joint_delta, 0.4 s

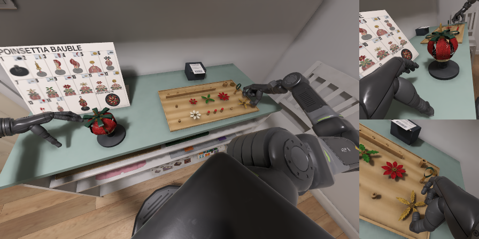R joints 118 129 -105 83 100 -60 -21, 189 -713 840, 9 19 -98, 90 -43 0, 29, tips 16 16 107, 16 78 107, 6 43 74, -10 40 66, -21 39 59. L joints 67 21 -43 50 106 -86 -49, 562 84 862, -36 -39 -85, -31 91 -29, 96, tips 15 12 123, 21 -106 124, 4 -106 125, -13 -107 122, -28 -104 102. Torso joints 229. Base. Head -43 49. Camera 98 -55 1308, 41 -44 -80, -67 -74 7

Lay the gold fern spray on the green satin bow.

R511511478503501519493500t499499500i500500500m500500500r500500500l499500500 B500500500
